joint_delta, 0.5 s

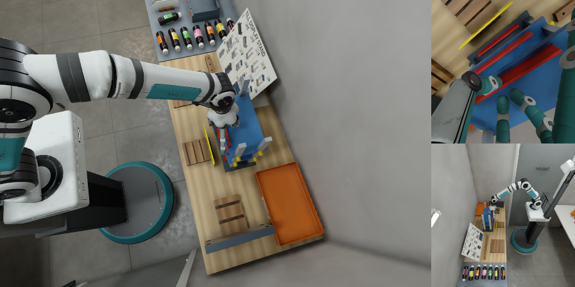R joints -6 35 91 0 46 7, 677 64 297, 14 1 -99, 99 -2 14, 17, tips 0 -16 146, 109 -35 132, 10 14 147, -10 13 146, -111 -36 130. Torso joints 838. Base. Camera 536 -227 1026, 11 29 -95, 96 -27 3

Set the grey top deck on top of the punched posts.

R532463426432605560529t500485501i503499497m508511500r492511500l500500500 B500500500
